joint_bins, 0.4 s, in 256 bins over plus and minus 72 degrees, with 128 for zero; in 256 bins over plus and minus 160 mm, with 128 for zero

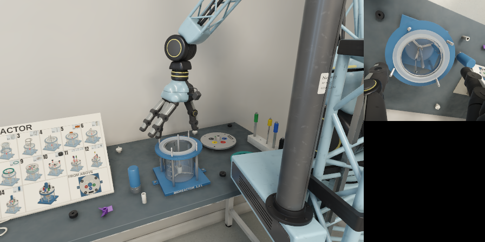R joints -17 8 32 128 1 43 -67, 360 365 215, -4 9 -100, -43 90 9, 139, tips 0 -81 180, 30 125 157, 0 81 181, -30 124 157. Torso joints 453. Base. Camera -378 473 535, 92 -15 -37, -18 -98 -4

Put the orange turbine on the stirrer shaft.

128 128 128 128 128 128 127 255 128 129 128 128 128 128 128 127 128 128 128 128 128 128 128 128
